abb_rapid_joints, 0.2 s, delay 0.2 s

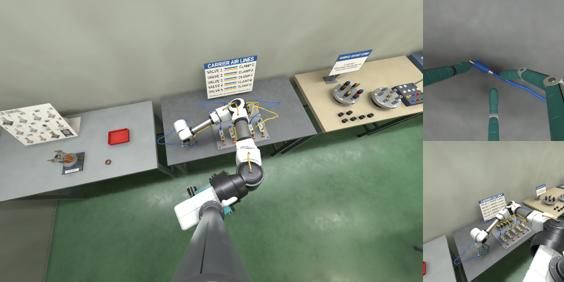R joints 78 31 -109 112 71 -74 30, 470 -62 30, -3 -4 -100, 57 82 -5, 44, tips 0 -47 199, 17 10 199, -17 10 199. Torso joints 500. Base. Head -28 69. Camera 27 -32 1139, 32 -17 -93, -46 -89 0
MoveAbsJ [78.3,30.8,-109.2,112.0,71.5,-73.7,30.4], vmax, fine, tool0;
g_MoveTo 44.4;
Set_thumb [0.0,-47.0,199.5];
Set_index [16.9,9.7,199.2];
Set_middle [-16.7,10.0,199.2];
Set_torso [500.3];
Set_base [0.0,0.0,0.0];
Set_head [-27.6,68.8];

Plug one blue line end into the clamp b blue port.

MoveAbsJ [77.4,30.4,-109.7,111.6,70.4,-73.1,30.4], vmax, fine, tool0;
g_MoveTo 44.7;
Set_thumb [0.0,-46.5,198.8];
Set_index [17.2,9.8,199.3];
Set_middle [-16.6,10.9,199.1];
Set_base [-0.1,0.1,0.0];
